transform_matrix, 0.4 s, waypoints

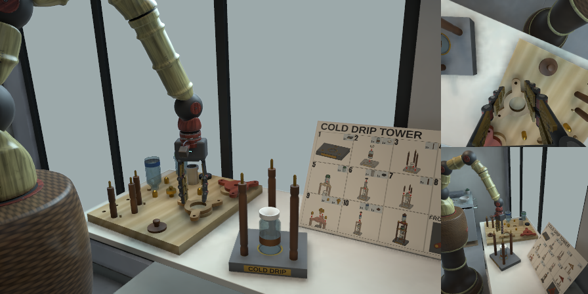R 533 -65 925, -1 0 -100, -63 77 0, 48. Base. Camera -122 -916 1403, 64 71 -29, 73 -68 -4
matrix: -0.774 -0.633 -0.009 0.533 -0.633 0.774 -0.004 -0.065 0.009 0.002 -1.000 0.925; gripper: 0.048
base: 0.000 0.000 0.000

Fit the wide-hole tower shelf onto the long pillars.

matrix: -0.748 -0.663 0.001 0.535 -0.663 0.748 0.000 -0.058 0.000 -0.001 -1.000 0.891
